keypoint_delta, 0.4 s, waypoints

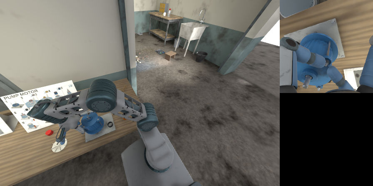R -378 597 249, 11 98 15, -78 -2 63, 12, tips 0 -15 128, 124 0 138, 0 15 128, -124 0 138. Base. Camera 733, 0 74 67, 100 0 0

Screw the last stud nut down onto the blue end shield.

R512504496479499531465501485t500500500i501500499m500500500r500500500 B500500500
